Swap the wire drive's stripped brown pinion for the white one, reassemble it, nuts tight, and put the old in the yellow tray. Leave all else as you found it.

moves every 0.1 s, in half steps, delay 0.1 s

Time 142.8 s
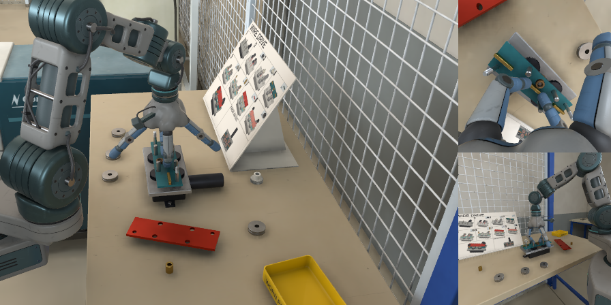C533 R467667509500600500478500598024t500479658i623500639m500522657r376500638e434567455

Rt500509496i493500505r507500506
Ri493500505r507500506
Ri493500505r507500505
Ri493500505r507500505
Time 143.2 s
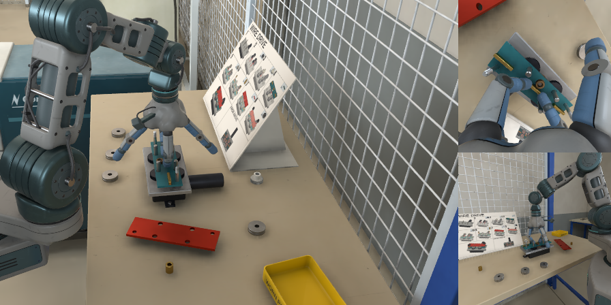C533 R467668509500600500478500598023t500479657i615500645m500521657r384500645e434567455

Ri493500505r506500504
R498500501i493500505r507500505
R498496501i493500504r507500504
R500486500i493500504r505500503
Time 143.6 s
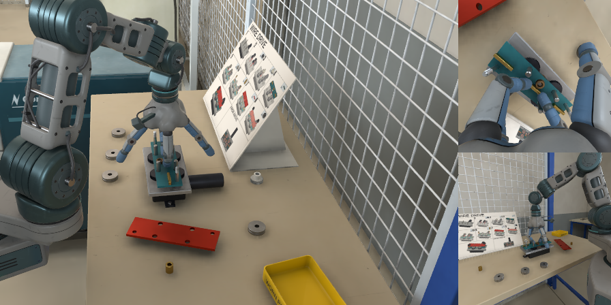C533 R467668509500600500478500598023t500479657i607500651m500521657r392500651e434567455

R500476500i493500504r501500500
R500468500i493500503r502500501
R500464500r503500501
R500462500r504500502
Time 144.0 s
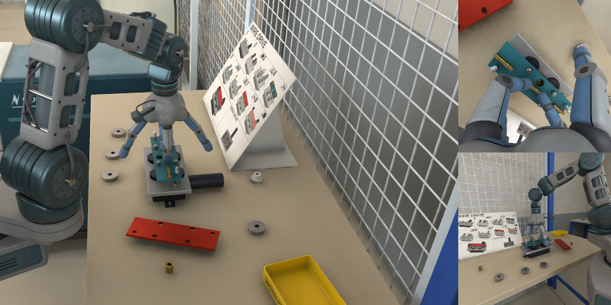C533 R467662509500600500478500598023t500480657i599500655m500521657r396500653e433566453

R500462500
R501460502r504500502
R500458504500502500500
R496466516500508500500
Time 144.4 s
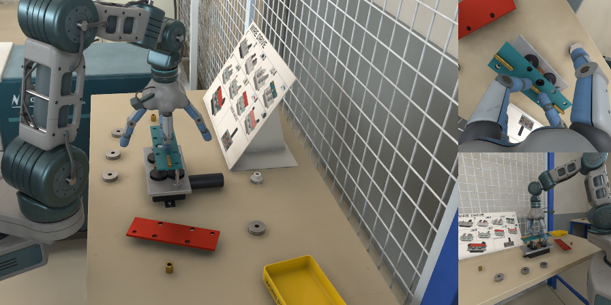C533 R467655509500600500478500598023t500480657i597500656m500521657r399500654e431565451

R492480537500518500500e507508519
R488494558500528500500
R484502570500534500500
R482504580500538500500
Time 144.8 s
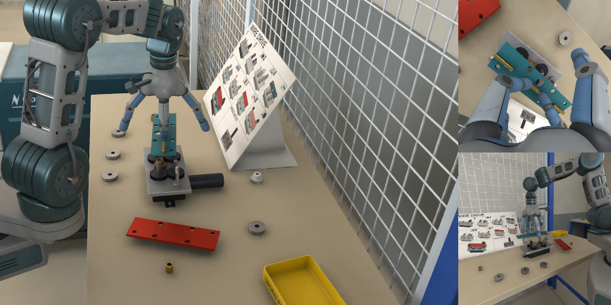C533 R465651517500600500494500600023t500480657i597500656m500521657r402500656e432566455

R481504581500540500500
R480502579500540500500
R481502581502538499500
R482506583502538499500
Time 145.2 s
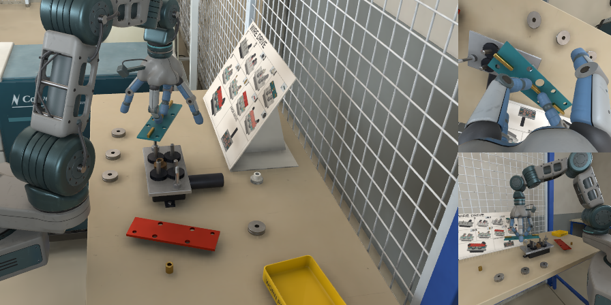C533 R461651532500600499519501598023t500480657i597500656m500521657r402500656e434569468

R482510580502538499500
R484526575500536500500
R485552565500532500500
R487576557502528499500
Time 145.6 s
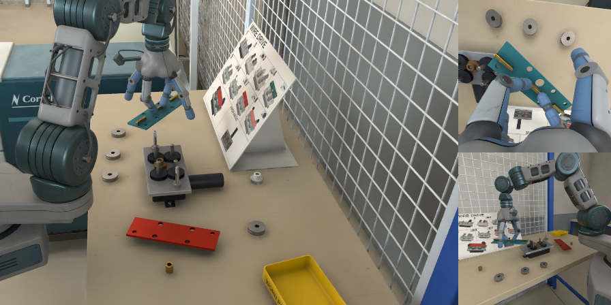C533 R457656551500600499548501588023t500480657i597500656m500521657r402500656e435573483

R487586552502526499500
R491584543503522501500
R493576532503514501500
R498560515502508499500e504528523
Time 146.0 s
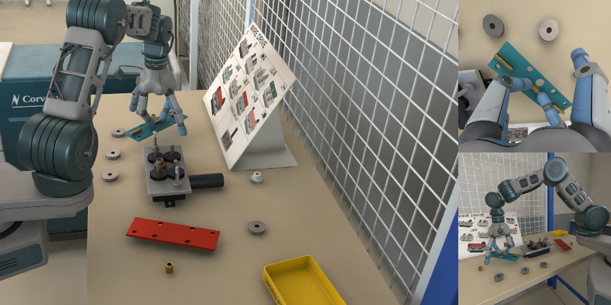C533 R455671561500600499562501579023t500480657i597500656m500521657r402500656e436580497

R499544503e503522510
R501528497
R500516500
R500508500t500504498m500493497
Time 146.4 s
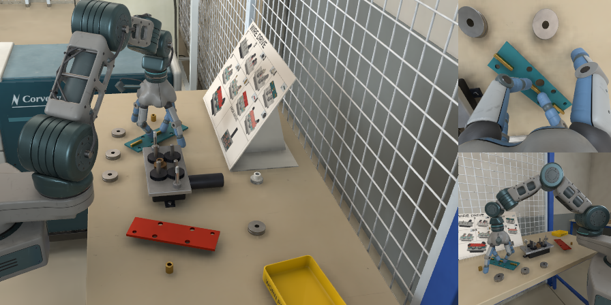C533 R454682563500600499565500576023t500480657i597500656m500521657r402500656e436585501

Rt500501500m500500501
Rt500498500m500502500
Rt500497500m500503500
hold
Ri502500499r498500499
